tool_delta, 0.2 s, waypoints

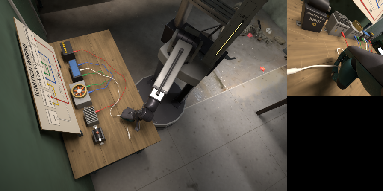R 47 1171 338, 4 100 -1, -92 4 39, 0, tips 18 40 104, 20 51 102, 7 32 70, -8 29 64, -17 31 56. Base. Camera 2019, 13 91 40, 99 -14 0

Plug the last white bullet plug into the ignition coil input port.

R490508528501500504500t501506497i502495496m500500500r500500499l501499502 B499500500
